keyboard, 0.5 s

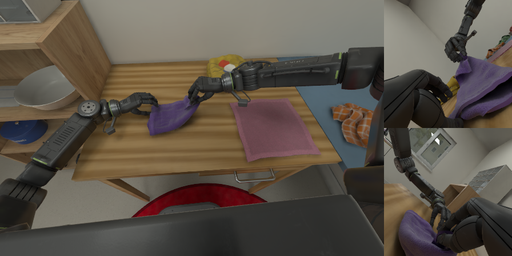R 3 388 359, -57 82 -2, -82 -57 -2, 0, tips 14 33 105, 19 43 106, 2 40 105, -11 38 102, -24 39 92. L -157 456 381, 66 70 27, -65 72 -27, 36, tips 13 -15 105, 18 -64 105, 4 -64 106, -10 -64 102, -23 -66 92. Base. Head -6 57. Camera 1264, 0 84 54, 100 0 0

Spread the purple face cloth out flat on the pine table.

L> d12 w4
